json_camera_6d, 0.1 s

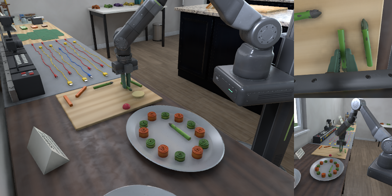R -98 -61 1009, 2 87 49, 84 -28 46, 11. Camera 461, -2 -87 -49
{"arm": {"position": [-0.098, -0.061, 1.009], "rotation": [-0.541, -0.400, 0.740, 0.841, -0.279, 0.464], "gripper": 0.011}}

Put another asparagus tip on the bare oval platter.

{"arm": {"position": [-0.099, -0.077, 0.998], "rotation": [-0.541, -0.401, 0.739, 0.841, -0.278, 0.465], "gripper": 0.010}}
